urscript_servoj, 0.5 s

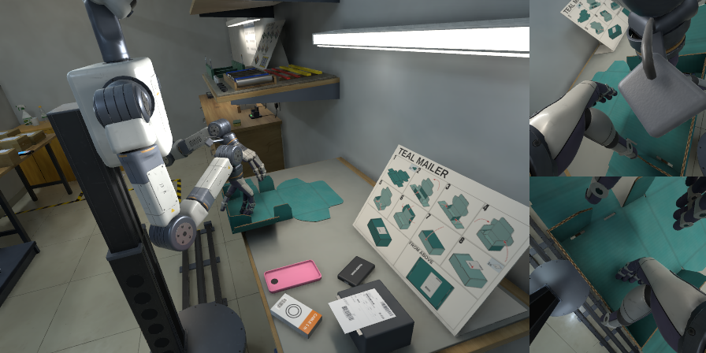R joints 2 8 -45 115 6 -106 28, 285 -27 953, -50 -17 -85, 80 28 -53, 75, tips 16 0 125, 20 88 126, 4 92 125, -13 97 121, -27 96 107. L joints -4 22 -26 130 26 -75 -4, 368 68 1024, 0 -9 -100, -74 67 -6, 96, tips 15 13 123, 21 -106 124, 4 -107 125, -13 -107 122, -27 -101 104. Torso joints 914. Base. Camera 223 -959 1540, 18 87 -45, 96 -26 -11
servoj([0.0415, 0.1478, -0.7806, 2.0128, 0.1029, -1.8536, 0.4857]) # right
rq_move(57) # right
set_thumb([0.016, 0.000, 0.125]) # right
set_index([0.020, 0.088, 0.126]) # right
set_middle([0.004, 0.092, 0.125]) # right
set_ring([-0.013, 0.097, 0.121]) # right
set_little([-0.027, 0.096, 0.107]) # right
servoj([-0.0767, 0.3786, -0.4546, 2.2644, 0.4518, -1.3038, -0.0612]) # left
rq_move(0) # left
set_thumb([0.015, 0.013, 0.123]) # left
set_index([0.021, -0.106, 0.124]) # left
set_middle([0.004, -0.107, 0.125]) # left
set_ring([-0.013, -0.107, 0.122]) # left
set_little([-0.027, -0.101, 0.104]) # left
set_torso([0.914])
set_base([0.000, 0.000, 0.0000])

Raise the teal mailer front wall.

servoj([0.0502, 0.1394, -0.7770, 1.9700, 0.1126, -1.8480, 0.4795]) # right
rq_move(19) # right
set_thumb([0.016, 0.007, 0.126]) # right
set_index([0.023, 0.114, 0.120]) # right
set_middle([0.003, 0.106, 0.125]) # right
set_little([-0.027, 0.097, 0.106]) # right
servoj([0.0482, 0.5331, -0.3459, 2.1315, 0.9619, -1.2508, -0.3352]) # left
set_thumb([0.015, 0.012, 0.123]) # left
set_ring([-0.013, -0.106, 0.122]) # left
set_little([-0.028, -0.104, 0.102]) # left
set_torso([0.913])
set_base([0.000, 0.000, 0.0002])
